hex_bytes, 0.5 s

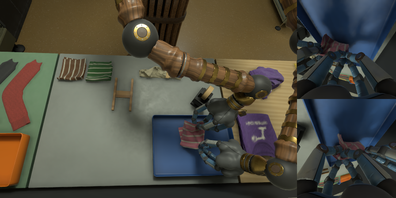R 287 697 148, -38 87 -31, -56 -49 -67, 13, tips 0 -32 180, 0 -14 171, -12 1 172, -31 0 179. L 288 697 52, -39 88 28, 56 47 -68, 1, tips 0 7 179, 11 0 179, -2 -13 180, -9 -2 181. Base. Camera 800, 6 93 37, 100 -7 0

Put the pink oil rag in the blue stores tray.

800800800800800800EA380072780A80080080080080080076D8007FA800800800800800800FFF800800800800800800800800800800800800800800800
